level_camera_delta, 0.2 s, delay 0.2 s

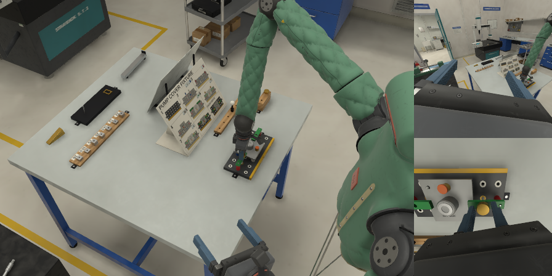R 125 1406 1182, 0 100 0, -28 0 -96, 36. L 9 798 441, -53 7 85, 82 30 49, 110. Base. Camera 1491, -2 74 67, 100 3 0

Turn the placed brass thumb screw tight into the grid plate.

R499501500500500500464 L500500500 B500500500
